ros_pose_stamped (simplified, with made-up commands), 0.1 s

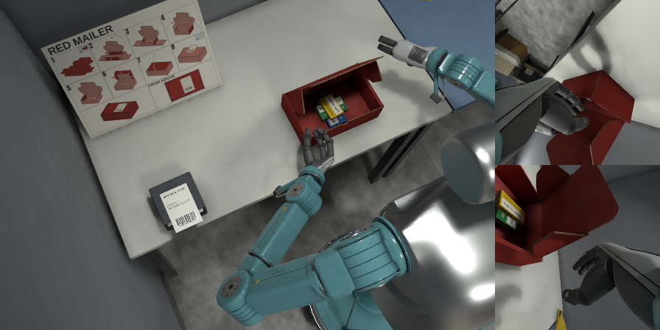R 552 -182 944, 66 -12 -74, 57 73 39, 45, tips 16 17 124, 21 77 126, 5 76 125. L 437 114 889, 97 -24 -1, 20 80 57, 14, tips 15 -32 124, 21 -61 125, 4 -61 125. Base. Camera 22 500 2122, 31 -14 -94, -42 -91 0
right_pose: {position: {x: 0.5525, y: -0.1820, z: 0.9438}, orientation: {x: 0.361, y: 0.860, z: 0.076, w: 0.352}}
right_gripper: {position: 0.0445}
right_thumb: {thumb_x: 0.0155, thumb_y: 0.0168, thumb_z: 0.1240}
right_index: {index_x: 0.0214, index_y: 0.0765, index_z: 0.1257}
right_middle: {middle_x: 0.0046, middle_y: 0.0761, middle_z: 0.1252}
left_pose: {position: {x: 0.4370, y: 0.1135, z: 0.8892}, orientation: {x: 0.293, y: 0.646, z: 0.125, w: 0.694}}
left_gripper: {position: 0.0142}
left_thumb: {thumb_x: 0.0154, thumb_y: -0.0318, thumb_z: 0.1239}
left_index: {index_x: 0.0207, index_y: -0.0607, index_z: 0.1250}
left_middle: {middle_x: 0.0041, middle_y: -0.0612, middle_z: 0.1249}
base: {forward: 0.0000, left: 0.0000, turn_left: 0.000}

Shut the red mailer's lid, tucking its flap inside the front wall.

right_pose: {position: {x: 0.5705, y: -0.1763, z: 0.9609}, orientation: {x: 0.425, y: 0.847, z: 0.087, w: 0.307}}
right_thumb: {thumb_x: 0.0154, thumb_y: 0.0169, thumb_z: 0.1240}
right_index: {index_x: 0.0214, index_y: 0.0766, index_z: 0.1257}
right_middle: {middle_x: 0.0046, middle_y: 0.0757, middle_z: 0.1251}
left_pose: {position: {x: 0.4347, y: 0.1153, z: 0.8911}, orientation: {x: 0.353, y: 0.592, z: 0.150, w: 0.709}}
left_gripper: {position: 0.0147}
left_thumb: {thumb_x: 0.0152, thumb_y: -0.0318, thumb_z: 0.1239}
left_index: {index_x: 0.0213, index_y: -0.0614, index_z: 0.1252}
left_middle: {middle_x: 0.0041, middle_y: -0.0605, middle_z: 0.1248}
base: {forward: 0.0001, left: 0.0001, turn_left: 0.000}
